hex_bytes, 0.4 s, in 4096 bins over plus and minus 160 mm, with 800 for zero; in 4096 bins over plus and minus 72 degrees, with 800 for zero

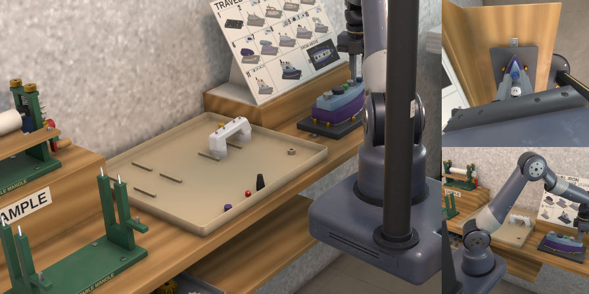R 329 746 1934, 1 100 0, 88 -1 -47, 20. Base. Camera 850, -3 44 90, 100 8 0

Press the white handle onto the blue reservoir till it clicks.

8047FB7A7800800800BF6800800800
